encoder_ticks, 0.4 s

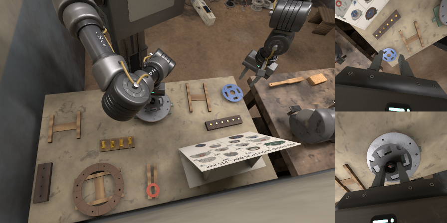R joints 82 11 -119 129 -70 -25 62, 313 -124 122, 0 0 -100, -59 -81 0, 32. L joints 110 23 -116 97 -70 16 -95, 550 200 309, 0 0 -100, -97 -22 0, 43. Torso joints 915. Base. Camera 672 -391 878, -31 34 -89, 61 79 9
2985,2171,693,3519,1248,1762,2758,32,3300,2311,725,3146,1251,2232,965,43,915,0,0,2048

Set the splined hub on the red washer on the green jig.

2961,2129,682,3526,1235,1737,2817,0,3299,2312,725,3148,1251,2231,966,43,915,0,0,2048
